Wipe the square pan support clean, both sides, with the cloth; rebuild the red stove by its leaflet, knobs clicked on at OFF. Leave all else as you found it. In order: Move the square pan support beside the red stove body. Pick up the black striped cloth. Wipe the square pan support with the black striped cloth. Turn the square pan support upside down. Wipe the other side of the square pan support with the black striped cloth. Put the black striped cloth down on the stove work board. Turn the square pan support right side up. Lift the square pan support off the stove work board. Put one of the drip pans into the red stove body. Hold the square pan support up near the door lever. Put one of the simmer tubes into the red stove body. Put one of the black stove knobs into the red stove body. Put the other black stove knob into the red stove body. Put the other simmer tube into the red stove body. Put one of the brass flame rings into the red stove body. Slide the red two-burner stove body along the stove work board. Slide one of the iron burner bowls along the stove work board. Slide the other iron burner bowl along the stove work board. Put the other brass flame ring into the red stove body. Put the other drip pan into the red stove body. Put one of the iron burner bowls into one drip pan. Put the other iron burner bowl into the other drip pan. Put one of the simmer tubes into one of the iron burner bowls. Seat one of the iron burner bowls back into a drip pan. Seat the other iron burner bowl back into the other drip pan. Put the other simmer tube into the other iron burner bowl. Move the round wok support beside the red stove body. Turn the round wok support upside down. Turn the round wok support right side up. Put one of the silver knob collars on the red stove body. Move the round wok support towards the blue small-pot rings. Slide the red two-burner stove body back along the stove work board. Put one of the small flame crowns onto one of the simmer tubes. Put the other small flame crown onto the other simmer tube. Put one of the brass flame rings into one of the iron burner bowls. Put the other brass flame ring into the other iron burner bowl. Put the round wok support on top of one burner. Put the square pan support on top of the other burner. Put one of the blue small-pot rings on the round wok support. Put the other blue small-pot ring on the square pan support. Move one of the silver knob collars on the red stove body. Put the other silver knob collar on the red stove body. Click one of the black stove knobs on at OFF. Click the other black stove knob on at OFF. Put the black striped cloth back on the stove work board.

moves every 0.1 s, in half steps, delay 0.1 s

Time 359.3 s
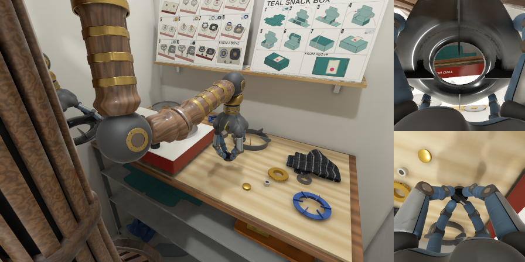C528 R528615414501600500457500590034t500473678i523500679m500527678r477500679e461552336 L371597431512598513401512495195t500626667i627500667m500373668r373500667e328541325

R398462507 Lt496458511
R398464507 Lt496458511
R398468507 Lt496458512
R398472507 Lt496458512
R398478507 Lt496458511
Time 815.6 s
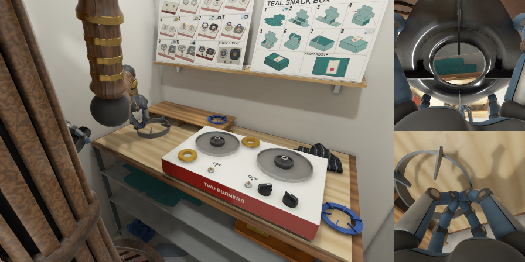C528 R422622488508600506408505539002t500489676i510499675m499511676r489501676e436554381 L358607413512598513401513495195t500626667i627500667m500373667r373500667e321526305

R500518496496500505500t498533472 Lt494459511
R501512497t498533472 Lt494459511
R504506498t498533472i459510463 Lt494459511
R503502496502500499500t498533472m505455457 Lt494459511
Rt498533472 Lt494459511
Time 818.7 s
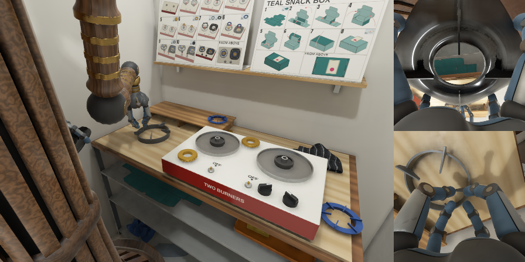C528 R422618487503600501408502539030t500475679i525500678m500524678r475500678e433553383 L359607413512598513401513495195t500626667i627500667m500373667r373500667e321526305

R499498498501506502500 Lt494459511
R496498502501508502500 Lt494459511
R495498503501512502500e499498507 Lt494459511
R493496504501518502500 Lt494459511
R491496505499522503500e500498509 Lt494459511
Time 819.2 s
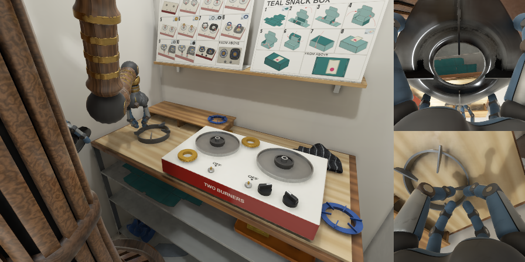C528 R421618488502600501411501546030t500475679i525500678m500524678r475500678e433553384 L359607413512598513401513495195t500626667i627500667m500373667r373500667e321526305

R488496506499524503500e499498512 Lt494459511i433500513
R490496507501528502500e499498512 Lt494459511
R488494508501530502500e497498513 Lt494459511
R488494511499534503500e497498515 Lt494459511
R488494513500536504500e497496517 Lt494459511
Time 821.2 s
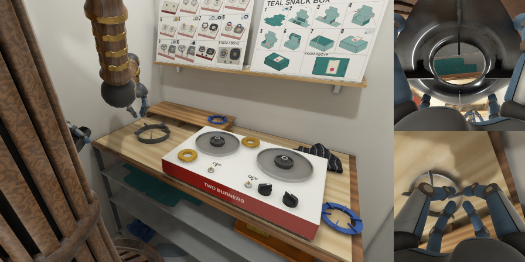C528 R415611507498600500542500591030t500475679i525500678m500524678r475500679e436548404 L359607413512598513401513495195t500626667i627500667m500373667r373500667e321526305

R513496512499534498500e511496517 Lt494459511
R512496510499532498500e510496515 Lt494459511
R512496510500528500500e511496512 Lt494459511
R511496508500524500500e510496511 Lt494459511
R512496505499520498500e507498510 Lt494459511
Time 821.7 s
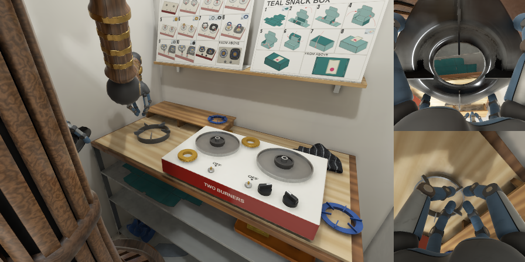C528 R418610510499600500567501574030t500475679i525500678m500524678r475500679e439547408 L359607413512598513401513495195t500626667i627500667m500373667r373500667e321526305

R509496504499516498500e506498508 Lt494459511
R506498504500512500500e505498506 Lt494459511
R505498502500508500500 Lt494459511
R504498498500506500500 Lt494459511
Lt494459511
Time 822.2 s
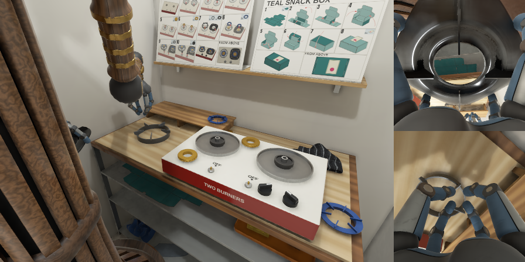C528 R420610512500600499576500565030t500475679i525500678m500524678r475500679e440547410 L359607413512598513401513495195t500626667i627500667m500373667r373500667e321526305

Lt494459511
Lt494459511
Lt494459511
Lt494459511
Lt494459511
R504500498 Lt494459511
Lt494459511
Lt494459511
Lt494459511
Lt494459511
Lt494459511
R501494497 L501498497t494459511
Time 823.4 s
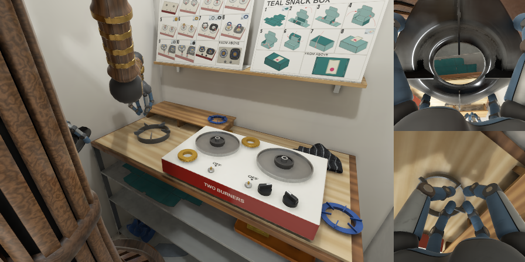C528 R420610512500600499576500565030t500475679i525500678m500524678r475500679e440547410 L359607413512598513401513495195t500626667i627500667m500373667r373500667e321526305

R501488497e502490499 Lt494459511e501492502
R501480497e502480499 Lt494459511e500484504
R502474499e500472500 L501498497t494459511e500476504
R502468499e500468500 Lt494459511e501472506
R501464497e500464500 Lt494459511e501470506
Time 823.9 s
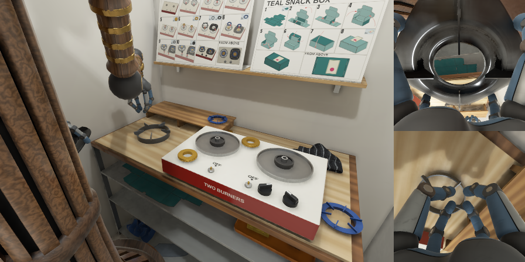C528 R420605512500600500576500565030t500475679i525500678m500524678r475500679e440543410 L359607413512598513401513495195t500626667i627500667m500373667r373500667e321523305

R501462497e500462500 Lt494459511e501468506
R501462497e500460500 Lt494459511e502468508
R502462499e500462500 Lt494459511e502470508
R501468497e500468500 Lt494459511e503474505
R501474497e500476500 L502496499t494459511e503480505
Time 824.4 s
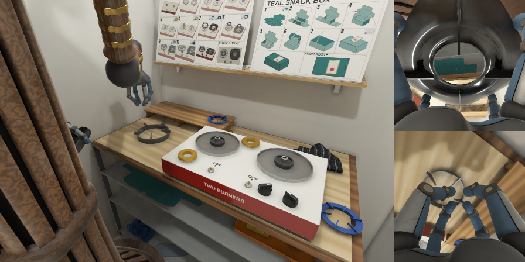C528 R420595512500600500576500565030t500475679i525500678m500524678r475500679e440533410 L358607413512599513401512495195t500626667i627500667m500373667r373500667e321514307

R501482497e500482500 Lt494459511e500486504
R502490499 Lt494459511
Lt494459511
Lt494459511
Lt494459511
Lt494459511
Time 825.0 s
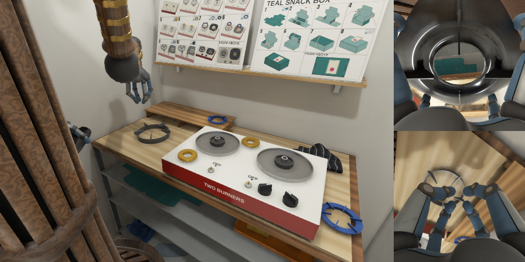C528 R420592512500600499576500565030t500475679i525500678m500524678r475500679e440530410 L359607413512598513401513495195t500626667i627500667m500373667r373500667e321511308

Rm500500501 L501496497t494459511
Rt500493503i510500504m500507503r490500504 Lt494459511
Rt500470508i533500509m500530508r467500509 Lt494459511
Rt500440506i577500503m500560506r423500503 Lt494459511
Rt500435499i596500485m500572498r404500485 Lt494459511
Rt500447492i584500472m500556492r417500471 Lt494459511
Rr452500474 Lt494459511
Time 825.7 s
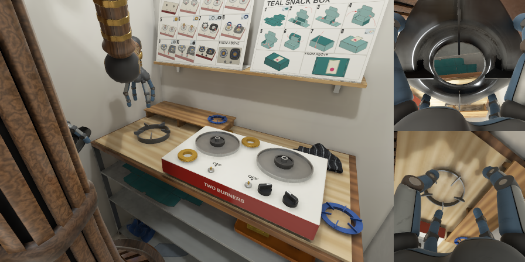C528 R420592512500600499576500565141t500418686i596500685m500579687r404500685e440530410 L359607413512598513401513495195t500626667i627500667m500373667r373500667e321511308

Ri520500485 Lt494459511
Ri506500495r491500493 Lt494459511
Ri505500496 Lt494459511
Rt500503500m500499500 Lt494459511
R501500497t500510500m500493500 Lt494459511
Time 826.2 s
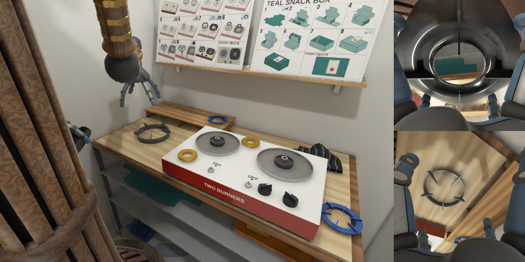C528 R420592512500600499576500565195t500390679i642500661m500609679r354500658e440530410 L359607413512598513401513495195t500626667i627500667m500373667r373500667e321511308

R501504497t500512500m500488500 Lt494459511
R501508497t500510500m500488500 Lt494459511
R501514497t500507500m500489500 Lt494459511
R501520497t500505500m500489500 Lt494459511
R501522497t500505500m500488500 Lt494459511
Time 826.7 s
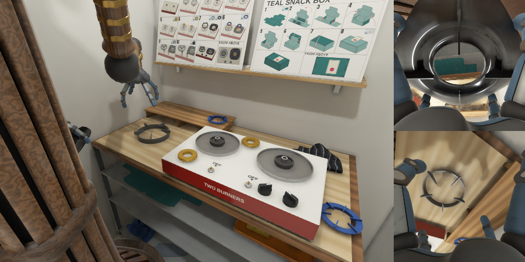C528 R420594512500600499576500565170t500405679i644500660m500595679r354500658e440530410 L359607413512598513401513495195t500626667i627500667m500373667r373500667e321511308

R501524497t500506500m500488500 Lt494459511
R501524497t500507500m500488500 Lt494459511
R501524497503498501500t500508500m500488500 Lt494459511
R501524497t500508500m500488500 Lt494459511
R501526497t500508500m500488500 Lt494459511
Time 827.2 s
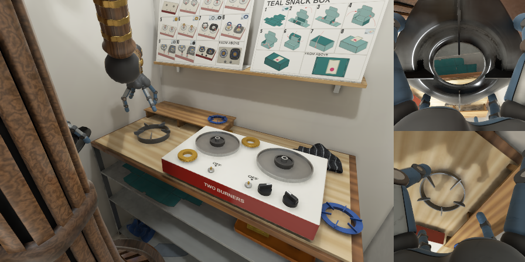C528 R420601512500600500576500565142t500415679i644500660m500576679r354500658e441530409 L359607413512598513401513495195t500626667i627500667m500373667r373500667e321511308

R502524499t500508500m500488500 Lt494459511
R502524499t500509500m500488500 Lt494459511i433500513
R501524497t500508500m500488500 Lt494459511
R501524497t500510500m500488500 Lt494459511
R501524497t500511500m500488500 Lt494459511
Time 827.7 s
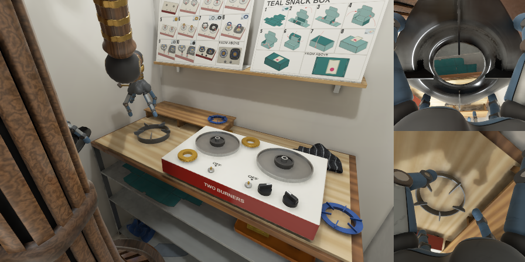C528 R420609512500600500576500565110t500428679i644500660m500558679r354500658e441530410 L359607413512598513401513495195t500626667i627500667m500373667r373500667e321511308

R501524497t500512500m500488500 Lt494459511
R501524497t500513500m500487500 Lt494459511
R502522499t500513500m500487500 Lt494459511m501564513
R501518497t500513500m500487500 Lt494459511
R501514497t500513500m500487500 Lt494459511
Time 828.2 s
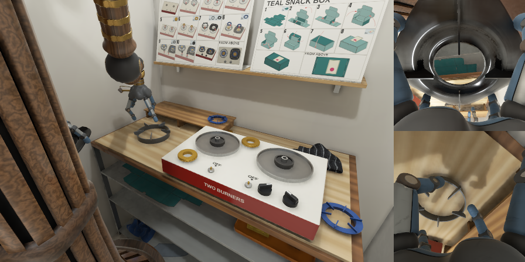C528 R420616512500600500576500565072t500448679i644500660m500539679r354500658e441529411 L359607413512598513401513495195t500626667i627500667m500373667r373500667e321511308

R501508497t500513499m500487499 Lt494459511
R501502497t500513499m500486499 Lt494459511i433499513
R501500497t500513500m500494500 Lt494459511
Rt500512500m500495500 Lt494459511
Rt500512500m500497500 Lt494459511
